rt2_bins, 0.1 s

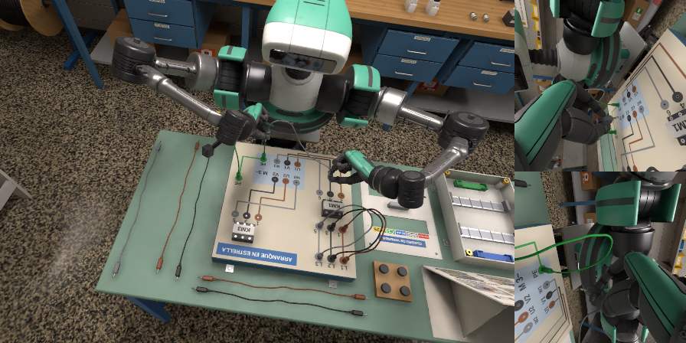R 257 -69 215, -22 65 -73, -92 -38 -6, 1, tips 17 36 124, 16 58 125, 7 45 63, -10 43 56, -22 42 51. L 363 131 207, -3 -60 -80, 98 16 -15, 0, tips 16 -37 124, 16 -59 125, 7 -46 63, -10 -43 56, -22 -42 51. Base. Camera 828 -68 875, -55 -1 -83, -13 99 7

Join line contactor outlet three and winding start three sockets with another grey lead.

0 124 134 110 127 133 124 255 128 128 128 128 128 128 128 128 128 128 128 128 128 128 128 122 135 112 121 121 113 254 128 128 128 128 128 128 128 128 128 128 128 128 128 128 128 128 128 128
